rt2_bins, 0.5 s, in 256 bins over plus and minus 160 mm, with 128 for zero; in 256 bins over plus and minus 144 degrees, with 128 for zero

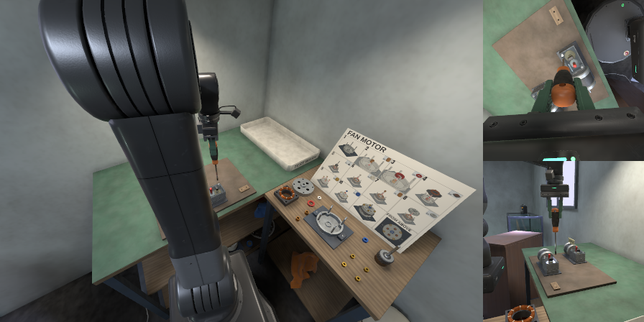R 443 -115 1127, 1 0 -100, -97 24 0, 31. Camera -90 -30 1528, 71 -26 -66, -35 -94 0

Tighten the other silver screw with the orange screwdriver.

0 121 137 130 128 128 177 255
